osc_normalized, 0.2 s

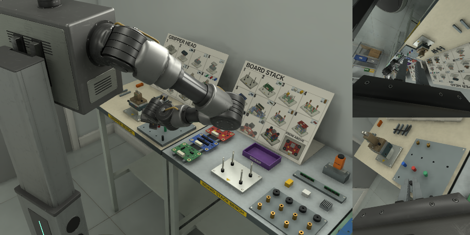R 388 -94 935, 54 43 -72, 45 -87 -18, 8. L 399 305 1106, 6 -71 -70, 100 8 0, 21. Base. Camera -597 -877 1774, 69 47 -54, 56 -83 -1

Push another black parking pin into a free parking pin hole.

[0.076, 0.056, 0.004, 0.255, 0.239, -0.252, 1.00, 0.000, 0.000, 0.000, 0.000, 0.000, 0.000, 0.63, 0.000, 0.000, 0.000]
